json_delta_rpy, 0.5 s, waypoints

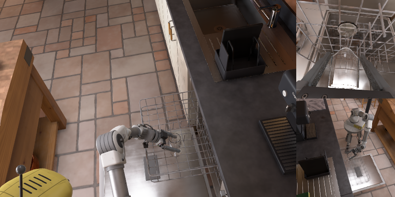R 562 209 88, 50 -50 -71, 71 71 0, 80. Camera -34 -260 1386, 45 47 -76, 61 -78 -12

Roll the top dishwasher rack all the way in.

{"arm": {"position": {"x": -28.4, "y": 29.3, "z": 35.7}, "rotation": {"roll": 0.0, "pitch": 0.1, "yaw": 0.0}}}
